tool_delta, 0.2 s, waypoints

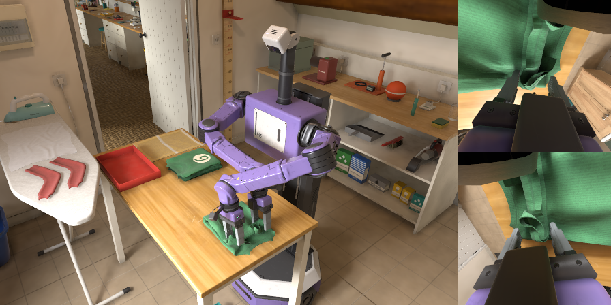R 127 927 1038, 10 97 -21, -58 23 78, 61. L 21 927 958, 13 97 -20, 59 -24 -78, 61. Base. Camera 1763, 0 50 86, 100 0 0

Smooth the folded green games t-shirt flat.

R499486503501501500500 L501514504499499500500 B500500500
